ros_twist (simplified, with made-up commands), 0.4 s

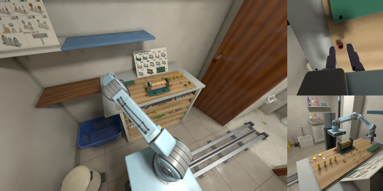R 773 182 906, 34 0 -94, 1 -100 1, 28. Base. Camera 16 156 1543, 65 -25 -72, -35 -94 0

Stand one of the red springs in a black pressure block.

twist: {linear: {x: 0.006, y: -0.009, z: -0.043}, angular: {x: 0.00, y: 0.00, z: 0.00}}
gripper: {position: 0.028}
cmd_vel: {linear: {x: 0.000, y: 0.000}, angular: {z: 0.000}}
